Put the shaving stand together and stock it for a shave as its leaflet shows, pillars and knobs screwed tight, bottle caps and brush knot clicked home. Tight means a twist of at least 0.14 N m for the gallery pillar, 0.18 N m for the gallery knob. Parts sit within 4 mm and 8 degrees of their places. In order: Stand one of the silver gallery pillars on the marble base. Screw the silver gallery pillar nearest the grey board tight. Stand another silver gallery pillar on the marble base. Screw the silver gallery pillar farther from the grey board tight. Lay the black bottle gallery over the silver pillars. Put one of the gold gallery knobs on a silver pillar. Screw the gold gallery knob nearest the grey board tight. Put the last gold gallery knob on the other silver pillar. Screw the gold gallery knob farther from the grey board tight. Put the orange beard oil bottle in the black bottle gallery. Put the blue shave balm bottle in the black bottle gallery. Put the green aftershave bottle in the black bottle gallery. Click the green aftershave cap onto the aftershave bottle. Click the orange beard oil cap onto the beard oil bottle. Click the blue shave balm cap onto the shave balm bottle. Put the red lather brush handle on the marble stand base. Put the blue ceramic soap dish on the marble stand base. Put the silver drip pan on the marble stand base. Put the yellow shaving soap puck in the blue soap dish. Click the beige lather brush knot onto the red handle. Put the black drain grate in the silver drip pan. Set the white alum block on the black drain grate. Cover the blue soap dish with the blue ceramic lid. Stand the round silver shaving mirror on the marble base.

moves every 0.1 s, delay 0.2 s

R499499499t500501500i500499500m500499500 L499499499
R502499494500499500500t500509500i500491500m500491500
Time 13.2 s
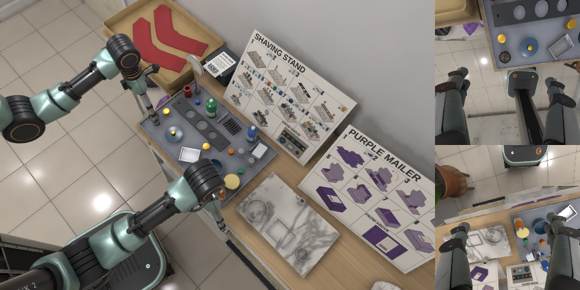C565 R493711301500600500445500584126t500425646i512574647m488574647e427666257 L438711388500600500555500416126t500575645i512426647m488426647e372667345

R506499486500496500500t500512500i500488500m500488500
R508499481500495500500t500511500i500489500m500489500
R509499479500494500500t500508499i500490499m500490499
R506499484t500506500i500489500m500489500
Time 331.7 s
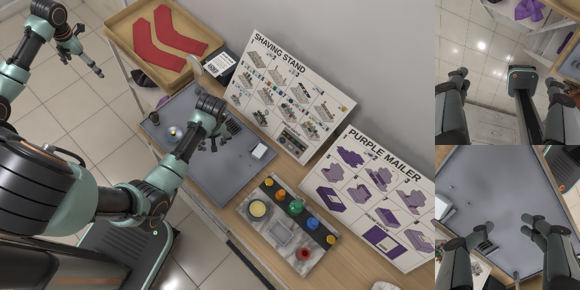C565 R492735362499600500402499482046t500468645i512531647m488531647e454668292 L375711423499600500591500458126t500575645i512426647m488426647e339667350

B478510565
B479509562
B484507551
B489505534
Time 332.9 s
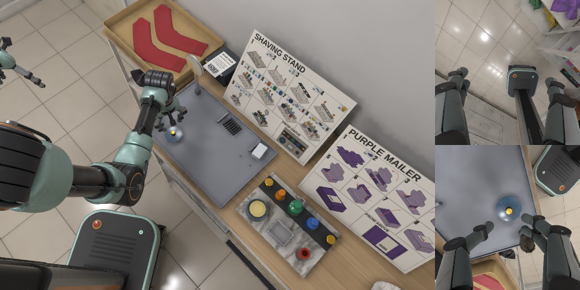C565 R457734380500600500410500456046t500468645i512531647m488531647e441668302 L328711408500600500599500484126t500575645i512426647m488426647e315667330

hold
hold
hold
R489494506500499500500
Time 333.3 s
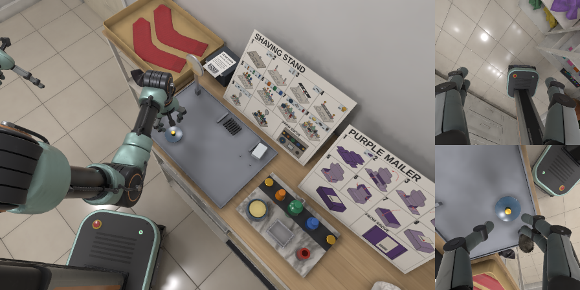C565 R457734380500600500410500456046t500468645i512531647m488531647e441668302 L328711407500600500599500484126t500575645i512426647m488426647e315667330

R477489514500498500500
R466486523501497500500
R462489526501497500500
R470497521500497500500
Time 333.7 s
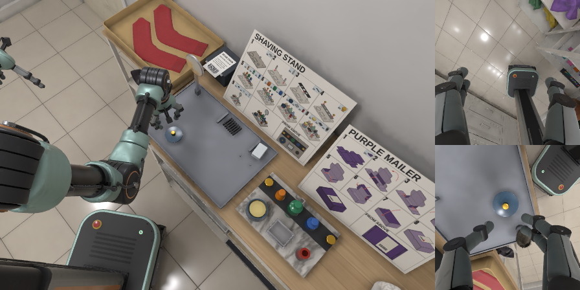C565 R451731384500600500411500455046t500468645i512531647m488531647e435668307 L328711407500600500599500484126t500575645i512426647m488426647e315667330

R481504513
R492505504
hold
hold
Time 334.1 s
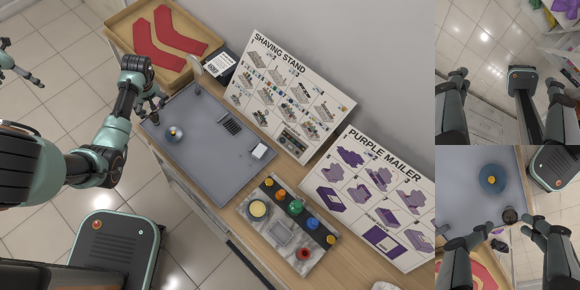C565 R440731392500600500412500452046t500468645i512531647m488531647e428666313 L328711408500600500599500484126t500575645i512426647m488426647e315667330

hold
hold
R500499500
hold
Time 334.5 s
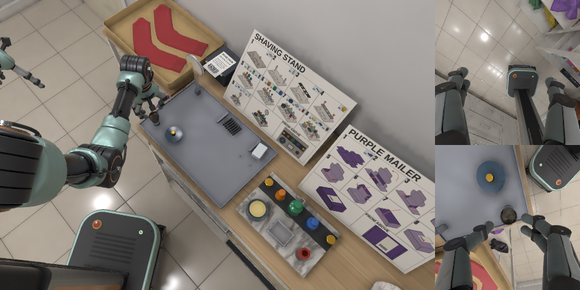C565 R440731392500600500412500452046t500468645i512531647m488531647e428666313 L328711407500600500599500484126t500575645i512426647m488426647e315667330

hold
hold
R500506498
R499514498
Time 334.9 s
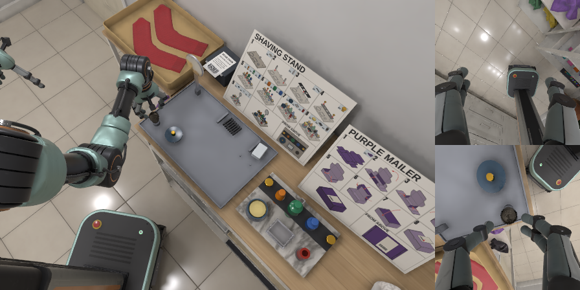C565 R440731392500600500412500452046t500468645i512531647m488531647e428666313 L328711408500600500599500484126t500575645i512426647m488426647e315667330

R499518499
R500518500
R500519499
R500519498
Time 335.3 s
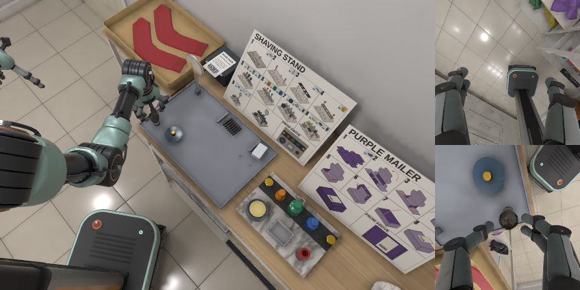C565 R440738392500600500412500452046t500468645i512531647m488531647e428666314 L328711407500600500599500484126t500575645i512426647m488426647e315667330

R500518499
R500517499
R500511499
R499505499
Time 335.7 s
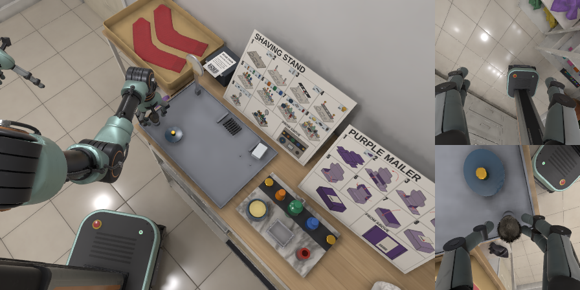C565 R440747392500600500412500452046t500468645i512531647m488531647e429665316 L328711407500600500599500484126t500575645i512426647m488426647e315667330

hold
hold
hold
Rt500505500i500495500m500495500
hold
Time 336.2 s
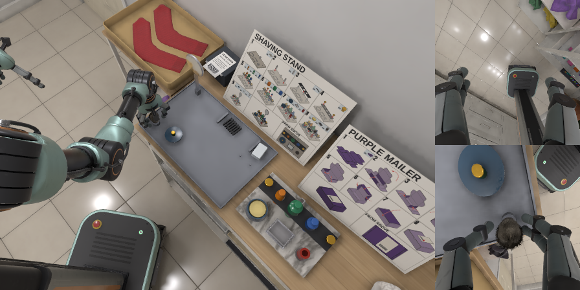C565 R440748392500600500412500452046t500468645i512531647m488531647e429665317 L328711407500600500599500484126t500575645i512426647m488426647e315667330

Ri500495500m500495500
Rt500505500i500494500m500495500
Rt500505500i500495500m500495500
Ri500495500m500495500
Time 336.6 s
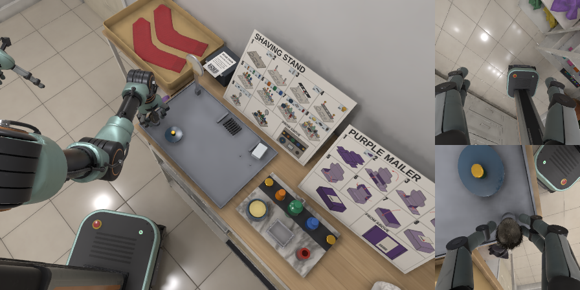C565 R440748392500600500412500452035t500473645i512526647m488525647e429665317 L328711407500600500599500484126t500575645i512426647m488426647e315667330

Rt500505500i500494500m500495500
Rt500504500i500495500m500495500
Rt500504500i500494500m500495500
Rt500505500i500494500m500495500
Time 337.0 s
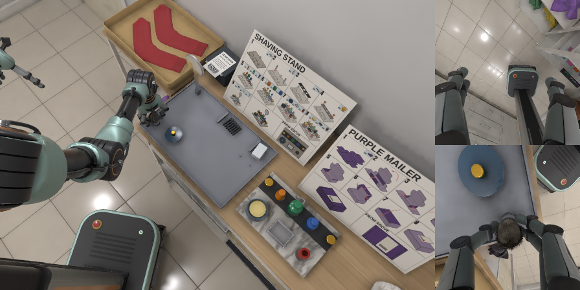C565 R440748392500600500412500452023t500479645i512519647m488519647e429665317 L328711407500600500599500484126t500575645i512426647m488426647e315667330

Rt500499500i500499500m500498500
Rt500509497i500492497m500493498
Rt500519491i500485493m500486494
Rt500527487i500479491m500480491
R501492499
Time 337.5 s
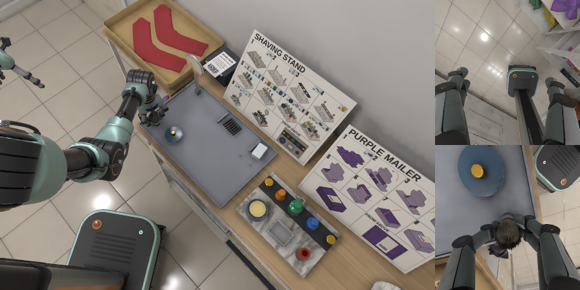C565 R440748392500600500412500452019t500480645i512517647m488516647e429665317 L328711407500600500599500484126t500575645i512426647m488426647e315667330

R501481498
R508472493500501500500
R521468486500503500500
R535470477500506500500
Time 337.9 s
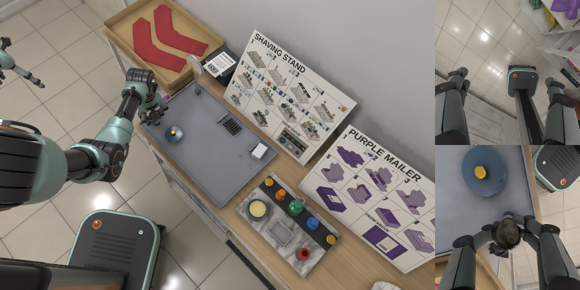C565 R440743391500600500412500452016t500482645i512516646m488515646e429666314 L328711408500600500599500484126t500575645i512426647m488426647e315667330

R546473469500508500500
R552478465500510501500
R554482465500511501500
R555484465499512500500
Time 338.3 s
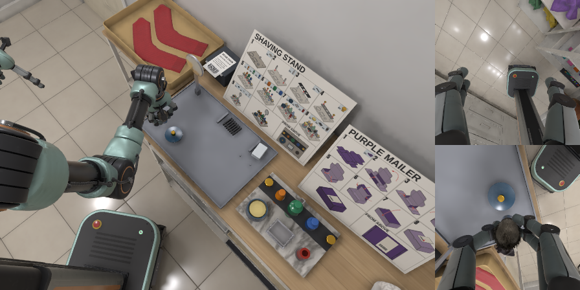C565 R456731381500600501408500460016t500482645i512516646m488515646e443668301 L328711407500600500599500484126t500575645i512426647m488426647e315667330

R554486464499512500500
R555487463500513500500
R554489463500513501500
R555489463500512501500
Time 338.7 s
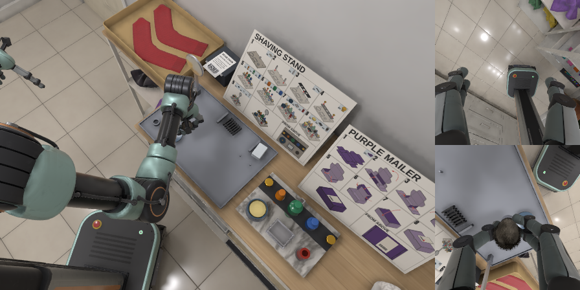C565 R479725367500600500403500477016t500482645i512516646m488515646e466661287 L328711407500600500599500484126t500575645i512426647m488426647e315667330

R554490464500511501500
R555490463500511500500
R555491463500510500500
R549492467500507500500
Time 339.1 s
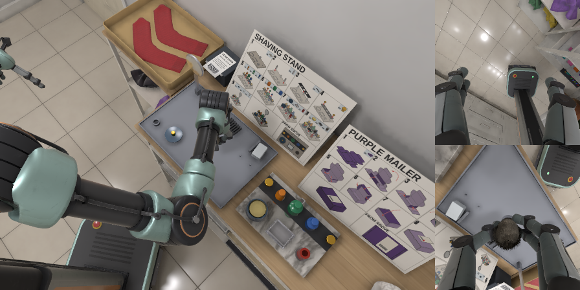C565 R503721352499600500400499494016t500482645i512516646m488515646e486645274 L328711407500600500599500484126t500575645i512426647m488426647e315667330

R539494474500505500500
R524496483
R511497492
hold
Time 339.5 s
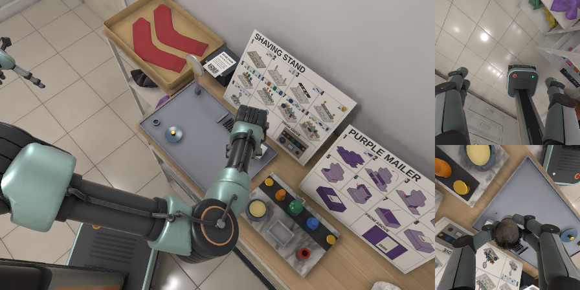C565 R522719339498600500400498504016t500482645i512516646m488515646e495631270 L329711407500600500599500484126t500575645i512426647m488426647e315667330

hold
hold
hold
hold
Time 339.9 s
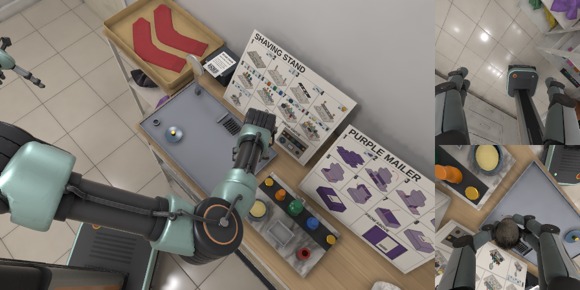C565 R524719338499600500400498504016t500482645i512516646m488515646e495631270 L328711407500600500599500484126t500575645i512426647m488426647e315667330

R497498498
hold
hold
hold
B501499496
